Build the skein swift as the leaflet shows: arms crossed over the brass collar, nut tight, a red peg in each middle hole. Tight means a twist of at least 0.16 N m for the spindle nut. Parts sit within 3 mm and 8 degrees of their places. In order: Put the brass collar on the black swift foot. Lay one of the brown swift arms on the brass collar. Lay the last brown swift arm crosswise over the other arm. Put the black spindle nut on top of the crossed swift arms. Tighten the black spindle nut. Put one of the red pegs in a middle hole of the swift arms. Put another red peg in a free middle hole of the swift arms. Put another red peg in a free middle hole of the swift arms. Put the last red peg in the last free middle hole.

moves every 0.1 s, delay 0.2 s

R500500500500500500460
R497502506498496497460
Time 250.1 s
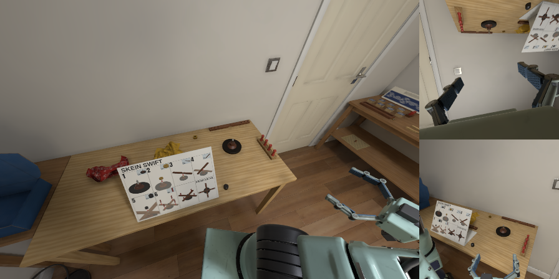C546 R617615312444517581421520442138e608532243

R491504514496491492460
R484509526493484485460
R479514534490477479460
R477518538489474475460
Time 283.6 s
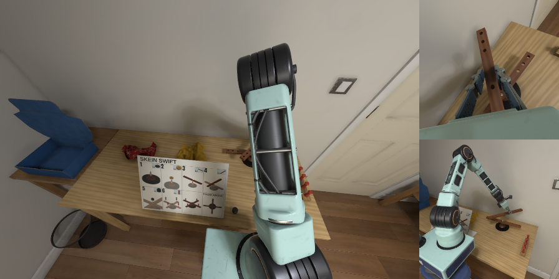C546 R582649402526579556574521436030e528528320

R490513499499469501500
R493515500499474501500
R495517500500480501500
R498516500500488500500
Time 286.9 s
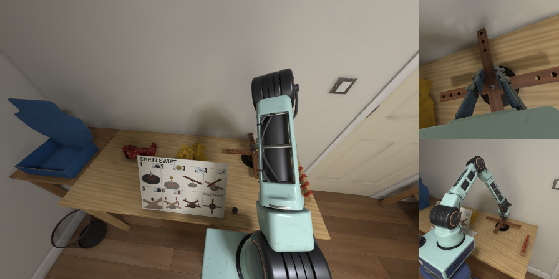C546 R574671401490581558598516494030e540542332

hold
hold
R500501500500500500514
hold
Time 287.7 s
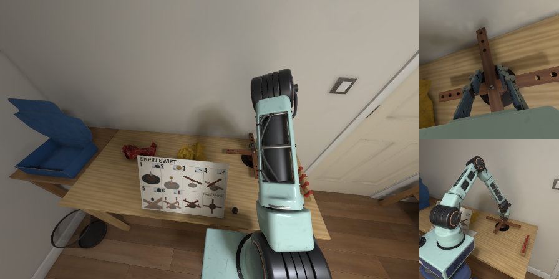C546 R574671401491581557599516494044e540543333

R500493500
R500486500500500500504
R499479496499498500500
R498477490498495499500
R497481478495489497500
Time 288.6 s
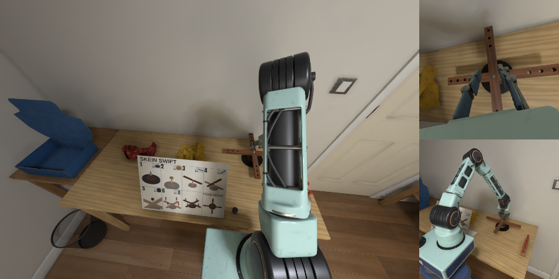C546 R573660392486585551599512508048e541532325

R497498489497494499500
R499500494498497499500
hold
hold
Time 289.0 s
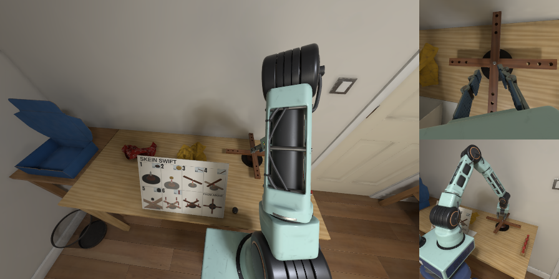C546 R571658383482589542597510522048e540528321

hold
B498502500
B493508500
B487515500
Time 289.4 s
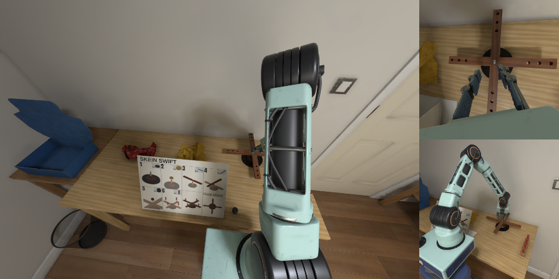C546 R571658383482589541597509522048e540528321

B481523501
B476528501
B474531501
B474531501
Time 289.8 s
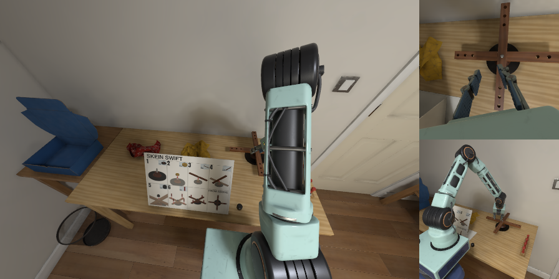C546 R571658383482589541597509522048e541528322

B474530501
B477526501
B483520501
B490513500
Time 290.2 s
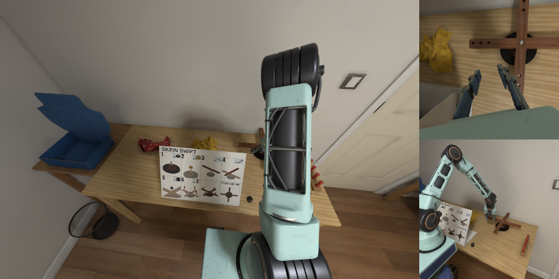C546 R571658383482589541597509522048e542528323

hold
hold
hold
hold
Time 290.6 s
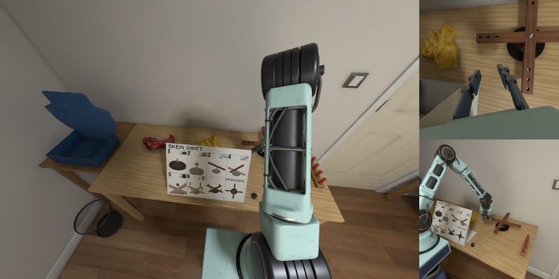C546 R571658383482589541597509522048e540528321

hold
hold
R500502492498496499500
R499503482496491498500
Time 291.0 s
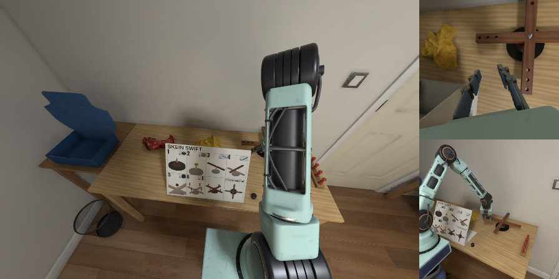C546 R571658383482589541597509522048e540528321

R498505470495486496500
R497508459493481494500
R496509450491477492500
R495510445491475492500
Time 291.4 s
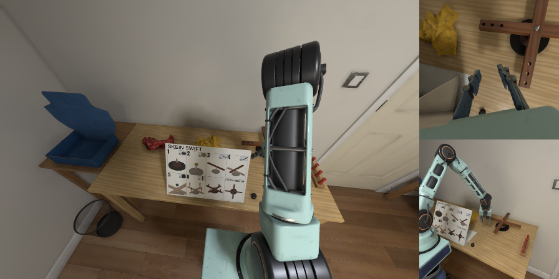C546 R571660373481592533593506537048e540527320

R494512442491474491500
R492513445491474490500
R490514450491473489500
R490514456492474490500
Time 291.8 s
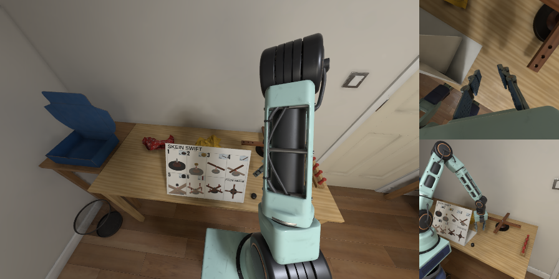C546 R569665350485598515573501568048e537524317

R491515463494478491500
R493515472496483493500
R496514483497490495500
R498512492498496498500
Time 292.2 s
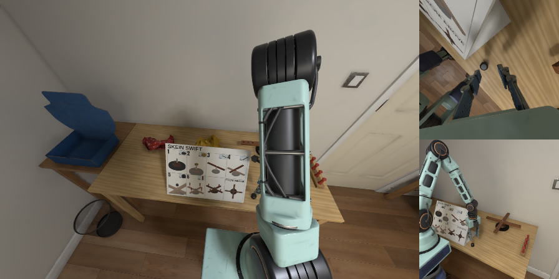C546 R565671332497600502545500589048e533523315

R499507498
hold
R500500500500500500500
hold
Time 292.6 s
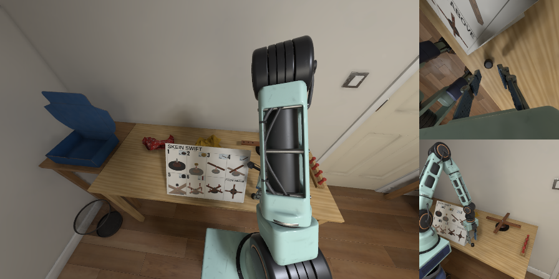C546 R564675329500600500540500592048e533525318

R499501500
R498506500
R497512501
R497518502
R497520502
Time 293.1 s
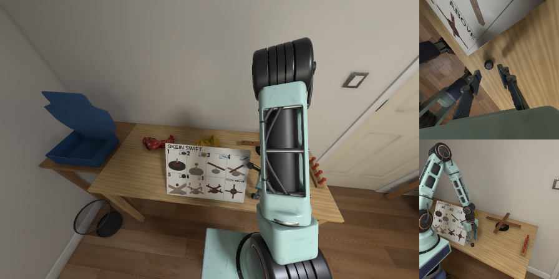C546 R564677329500600500540500592048e534525318

R498518501
R498514500
R499510500
R500507500
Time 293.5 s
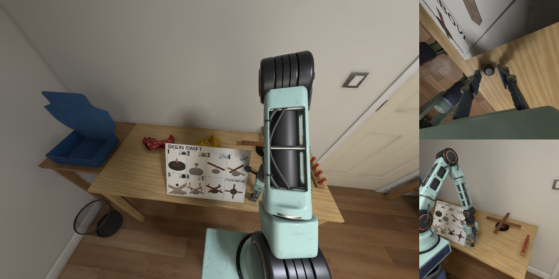C546 R563685329500600500540500592048e539531324

hold
R500501500
hold
hold
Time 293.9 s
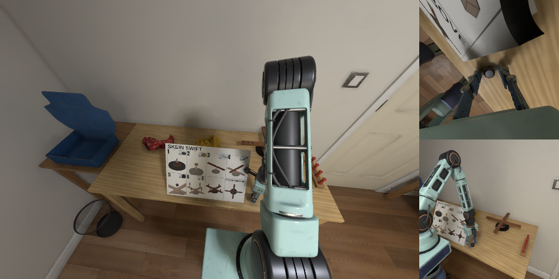C546 R563688329500600500540500592048e542533326

R500500500500500500460
R500500500500500500460
R500500500500500500460
R500500500500500500465
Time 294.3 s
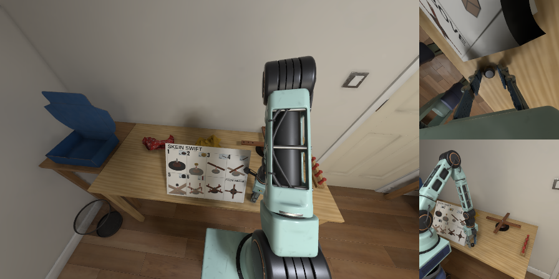C546 R563688329500600500540500592041e542533326

hold
hold
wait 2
R500491500
R501481502500499500500
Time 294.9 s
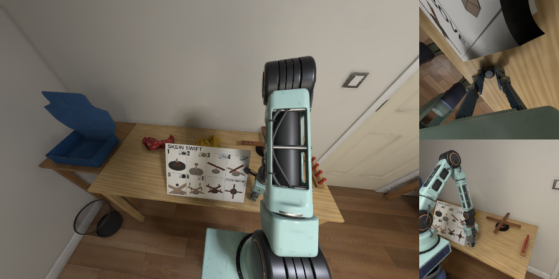C546 R563688329500600500540500592029e542533326

R505475508500495500500
R510474515500490500500
R518476526500483500500
R526479537500476500500
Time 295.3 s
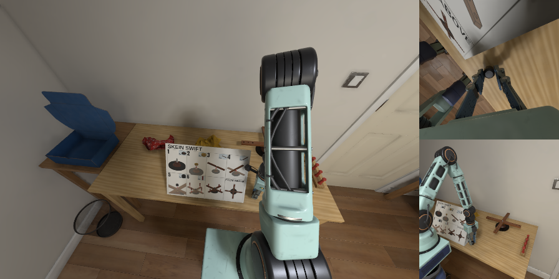C546 R563681331500600500537500593029e538528322

R529483546499471500500
R528485552500469500500
R526486553500470500500
R524486555501471500500
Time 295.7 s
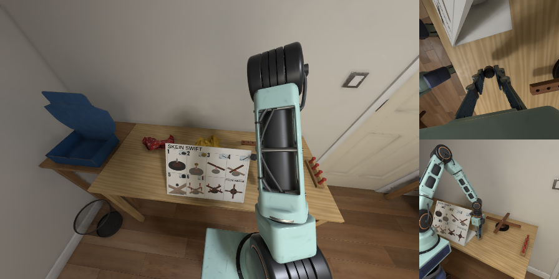C546 R573671346499600500504500600029e533528321

R521487555501471500500e517514512
R520487556501471500500
R521488557501471500500e514524517
R521489557501471501500e512530519
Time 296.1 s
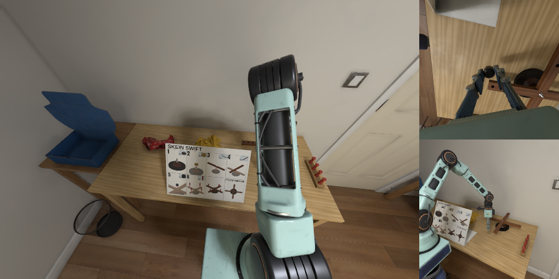C546 R583665370500600499460501592029e537535327

R520490557502471501500e513535520
R520493553502473501500e519537518
R517499544502477500500e519537516
R513505535502482500500e517534512
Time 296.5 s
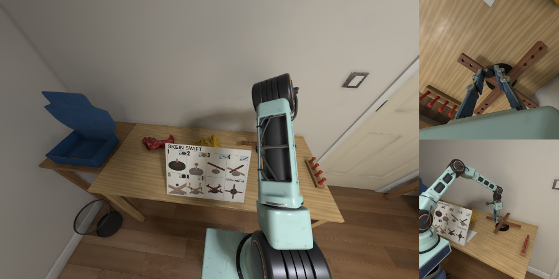C546 R592660394500600499424501565029e543548336

R507510522502490500500
R503512509501496500500
R500507502
R500502501
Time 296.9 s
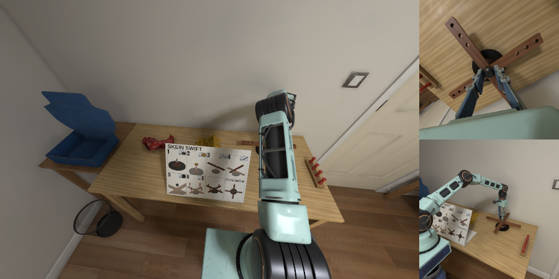C546 R597661409500600499409500543029e551563341

hold
hold
hold
R502501501
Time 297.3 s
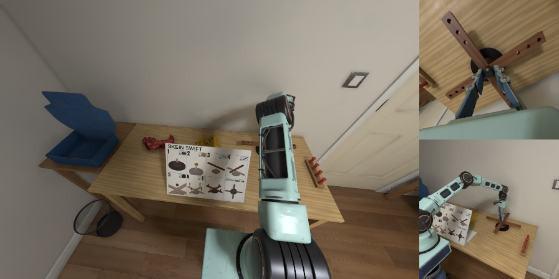C546 R597663410500600500409500541029e551565342

R503502502
R504503502
R505502503
R505502503
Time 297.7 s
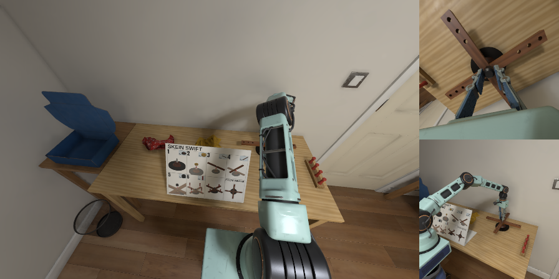C546 R598663411500600500409500542029e552566342

R504502503
R503504502
R502504502
R501503501
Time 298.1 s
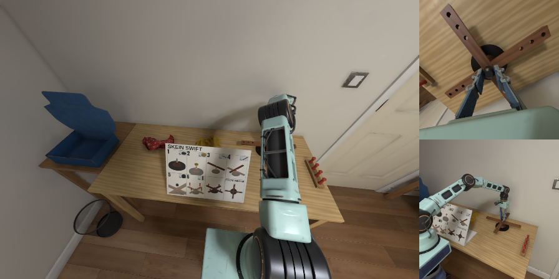C546 R600664412500600500409500542029e554568342

R500502500
R500502500
R500503500
R500503500
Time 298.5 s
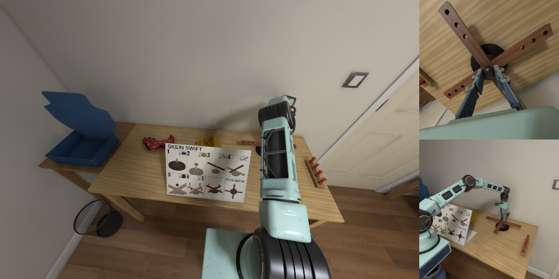C546 R600666412500600500409500542029e555570343

R500503500
R500503500
R500503500
hold
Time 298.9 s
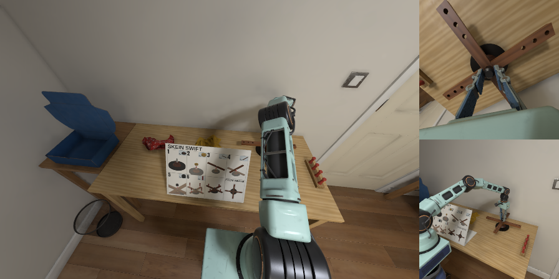C546 R600667412500600500409500542029e555570343

hold
R500502500500522500500
R500502500500543500500
R500502500500550499500
R500502500500551499500
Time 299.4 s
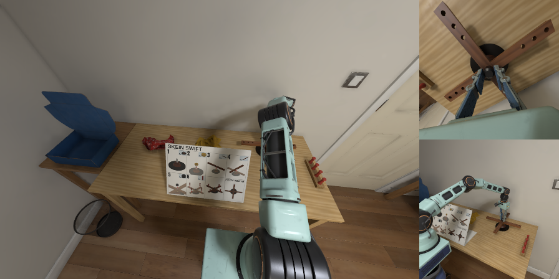C546 R601667412500600500415500553029e555571343

R500502500500553499500
R500502500499552499500
R500502500499551499500
R500502500499551499500
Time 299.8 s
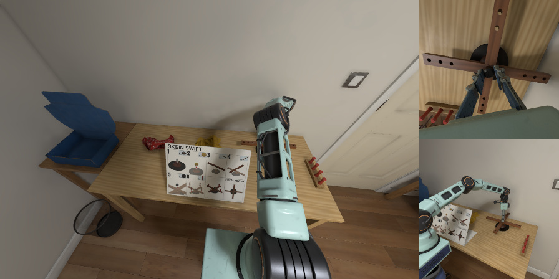C546 R601667412499600501475499597029e552573344

R500502500499552499500
R500502500499551499500e498503500
R500502500499552499500
R500502500500552499500
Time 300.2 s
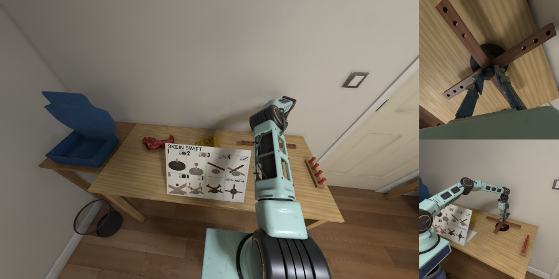C546 R601667412499600500549500587029e550575345

R500502500500551499500
R500502500499551499500
R500502500499553499500
R500502500500549499500
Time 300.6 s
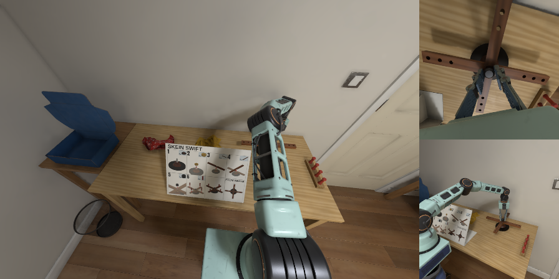C546 R601667412500600501596500529029e549577345

R500502500500535499500
R500502500500520499515
R500502500500509499512
hold
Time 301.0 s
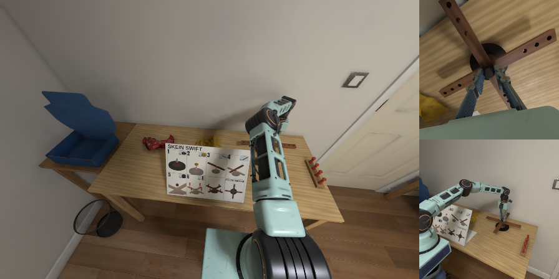C546 R601667412500600500593501463029e547579345

hold
R500499500499496500500
R500500500500478501500
R500500500500458501500
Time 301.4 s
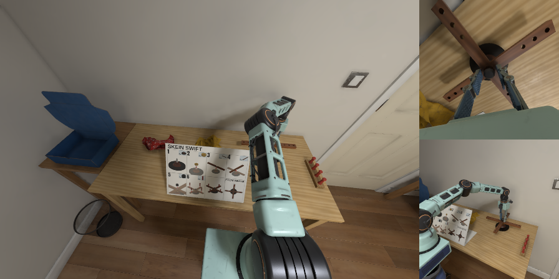C546 R600668412500600501590500455041e547579345

R500500500500449501500
R500500500500448501500
R500500500500448501500
R500499500500448500500
